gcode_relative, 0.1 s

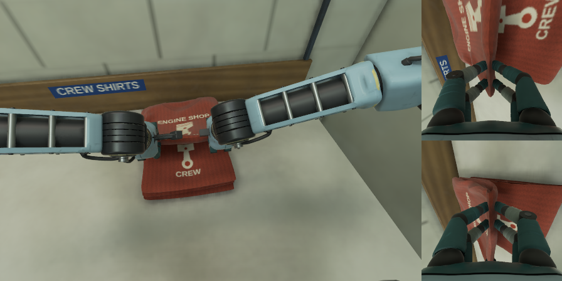R 513 -87 152, 60 0 -80, -80 0 -60, 2, tips 17 -9 131, 19 10 130, -19 10 130, -19 -9 131. L 513 95 153, 60 0 -80, -80 0 -60, 2, tips 20 6 130, 19 -13 131, -19 -12 131, -19 7 131. Base. Head -9 49. Camera 131 -12 576, 65 -10 -75, -15 -99 0

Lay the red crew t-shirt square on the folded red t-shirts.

T1 G91 G1 X-5.0 Y-0.7 Z-2.6 A0.0 B0.0 C0.0 S0.0
T2 G91 G1 X-5.4 Y-0.5 Z-2.5 A-0.4 B0.4 C0.4 S0.0
